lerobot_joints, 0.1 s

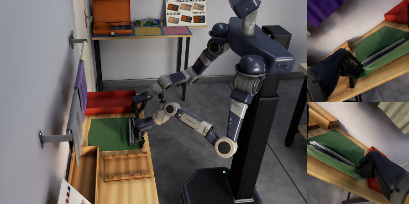R joints 45 34 -82 98 2 -62 50, 546 -100 62, 22 9 -97, 98 0 22, 0, tips 14 43 125, 20 51 126, 5 50 127, -13 47 122, -27 49 109. L joints 43 32 -79 98 1 -62 47, 547 97 63, 22 -9 -97, -98 0 -22, 0, tips 14 -42 124, 25 -47 125, 3 -49 126, -13 -47 122, -28 -49 109. Torso joints 594. Base. Camera 636 1322 1057, -11 -83 -54, -99 12 1
{"right_j1.pos": 44.6, "right_j2.pos": 33.9, "right_j3.pos": -82.0, "right_j4.pos": 98.1, "right_j5.pos": 1.8, "right_j6.pos": -62.3, "right_j7.pos": 49.7, "right_grip.pos": 0, "right_thumb_x.pos": 13.8, "right_thumb_y.pos": 43.2, "right_thumb_z.pos": 124.8, "right_index_x.pos": 20.2, "right_index_y.pos": 50.6, "right_index_z.pos": 125.5, "right_middle_x.pos": 5.2, "right_middle_y.pos": 50.1, "right_middle_z.pos": 126.6, "right_ring_x.pos": -12.8, "right_ring_y.pos": 47.3, "right_ring_z.pos": 121.7, "right_little_x.pos": -27.2, "right_little_y.pos": 49.0, "right_little_z.pos": 109.4, "left_j1.pos": 43.2, "left_j2.pos": 31.8, "left_j3.pos": -79.1, "left_j4.pos": 97.7, "left_j5.pos": 1.1, "left_j6.pos": -62.1, "left_j7.pos": 47.3, "left_grip.pos": 0, "left_thumb_x.pos": 13.7, "left_thumb_y.pos": -42.5, "left_thumb_z.pos": 124.3, "left_index_x.pos": 24.6, "left_index_y.pos": -47.0, "left_index_z.pos": 124.6, "left_middle_x.pos": 3.1, "left_middle_y.pos": -49.1, "left_middle_z.pos": 125.9, "left_ring_x.pos": -12.7, "left_ring_y.pos": -46.7, "left_ring_z.pos": 122.1, "left_little_x.pos": -27.7, "left_little_y.pos": -49.1, "left_little_z.pos": 109.2, "t1.pos": 594.5, "forward.pos": 0.0, "left.pos": 0.0, "turn_left.pos": 0.0}

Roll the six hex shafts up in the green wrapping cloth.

{"right_j1.pos": 41.6, "right_j2.pos": 36.7, "right_j3.pos": -79.1, "right_j4.pos": 96.5, "right_j5.pos": 5.8, "right_j6.pos": -63.9, "right_j7.pos": 49.2, "right_grip.pos": 0, "right_thumb_x.pos": 18.1, "right_thumb_y.pos": 71.0, "right_thumb_z.pos": 112.0, "right_index_x.pos": 19.2, "right_index_y.pos": 34.8, "right_index_z.pos": 118.8, "right_middle_x.pos": 4.7, "right_middle_y.pos": 40.0, "right_middle_z.pos": 121.3, "right_ring_x.pos": -12.8, "right_ring_y.pos": 47.8, "right_ring_z.pos": 121.7, "right_little_x.pos": -28.0, "right_little_y.pos": 49.6, "right_little_z.pos": 109.3, "left_j1.pos": 39.8, "left_j2.pos": 34.9, "left_j3.pos": -76.4, "left_j4.pos": 96.1, "left_j5.pos": 4.5, "left_j6.pos": -64.1, "left_j7.pos": 47.2, "left_grip.pos": 0, "left_thumb_x.pos": 17.6, "left_thumb_y.pos": -68.6, "left_thumb_z.pos": 112.3, "left_index_x.pos": 18.8, "left_index_y.pos": -33.9, "left_index_z.pos": 119.2, "left_middle_x.pos": 4.4, "left_middle_y.pos": -41.9, "left_middle_z.pos": 122.0, "left_ring_x.pos": -12.7, "left_ring_y.pos": -46.6, "left_ring_z.pos": 122.1, "left_little_x.pos": -27.5, "left_little_y.pos": -49.7, "left_little_z.pos": 109.2, "t1.pos": 594.5, "forward.pos": 0.0, "left.pos": 0.0, "turn_left.pos": 0.0}
